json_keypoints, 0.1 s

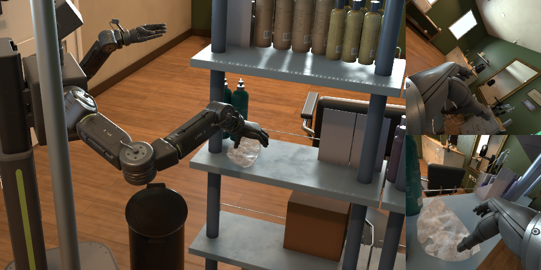R 586 -375 925, 21 32 -92, 97 -21 15, 77, tips 13 -6 105, 17 84 105, 3 84 105, -11 85 102, -23 82 89. L 496 254 1143, 71 -69 15, -69 -72 -4, 81, tips 13 10 103, 18 -89 104, 3 -89 105, -11 -90 102, -24 -88 86. Camera -182 -1747 1716, 36 82 -44, 92 -39 2
{"right": {"points": [560.9, -414.2, 1035.4, 539.2, -364.9, 917.6, 633.3, -385.5, 931.9], "thumb": [12.6, -5.8, 104.7], "index": [17.5, 84.4, 105.4], "middle": [3.2, 84.1, 105.5], "ring": [-10.6, 84.6, 102.3], "little": [-22.7, 81.7, 89.0]}, "left": {"points": [411.3, 336.9, 1124.1, 461.0, 217.7, 1140.6, 530.9, 290.0, 1144.6], "thumb": [12.7, 10.3, 103.3], "index": [17.8, -89.0, 104.3], "middle": [3.3, -89.5, 105.3], "ring": [-10.6, -90.1, 102.1], "little": [-23.7, -87.9, 85.8]}}

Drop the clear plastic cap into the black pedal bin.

{"right": {"points": [554.1, -420.5, 1010.8, 523.7, -370.1, 895.4, 618.3, -393.6, 901.6], "thumb": [12.7, -6.1, 104.8], "index": [17.4, 84.4, 105.5], "middle": [3.3, 84.8, 105.4], "ring": [-10.6, 85.2, 102.3], "little": [-23.3, 83.7, 88.2]}, "left": {"points": [411.3, 336.9, 1123.9, 461.0, 217.8, 1140.4, 530.9, 290.1, 1144.6]}}
